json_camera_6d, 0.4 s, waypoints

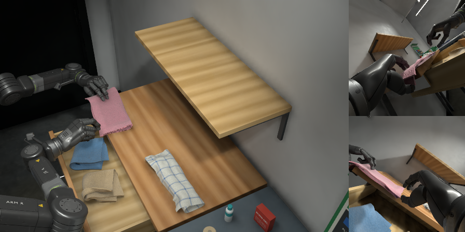R -283 55 1346, 60 10 79, 46 -86 -24, 22, tips 15 28 124, 23 65 125, 6 66 125, -10 40 66, -21 39 60. L -288 -61 1540, 60 79 -8, -37 37 85, 55, tips 15 -12 124, 24 -81 125, 7 -82 125, -10 -40 66, -22 -40 60. Base. Camera 1771, -1 -73 -68
{"right": {"position": [-0.283, 0.055, 1.346], "rotation": [-0.654, -0.508, 0.561, 0.459, -0.856, -0.240], "gripper": 0.022, "thumb": [0.015, 0.028, 0.124], "index": [0.023, 0.065, 0.125], "middle": [0.006, 0.066, 0.125], "ring": [-0.010, 0.040, 0.066], "little": [-0.021, 0.039, 0.060]}, "left": {"position": [-0.288, -0.061, 1.540], "rotation": [-0.709, 0.484, -0.513, -0.369, 0.366, 0.855], "gripper": 0.055, "thumb": [0.015, -0.012, 0.124], "index": [0.024, -0.081, 0.125], "middle": [0.007, -0.082, 0.125], "ring": [-0.010, -0.040, 0.066], "little": [-0.022, -0.040, 0.060]}, "base": [0.000, 0.000, 0.000]}

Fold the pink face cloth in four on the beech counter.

{"right": {"position": [-0.284, 0.055, 1.346], "rotation": [-0.654, -0.508, 0.561, 0.458, -0.856, -0.240], "gripper": 0.023, "thumb": [0.015, 0.028, 0.124], "index": [0.024, 0.066, 0.125], "middle": [0.006, 0.066, 0.125], "ring": [-0.010, 0.040, 0.066], "little": [-0.021, 0.039, 0.060]}, "left": {"position": [-0.295, -0.071, 1.542], "rotation": [-0.709, 0.484, -0.514, -0.371, 0.365, 0.854], "gripper": 0.042, "thumb": [0.015, -0.017, 0.124], "index": [0.024, -0.073, 0.125], "middle": [0.006, -0.074, 0.125], "ring": [-0.010, -0.040, 0.066], "little": [-0.021, -0.040, 0.060]}, "base": [0.000, 0.000, 0.000]}
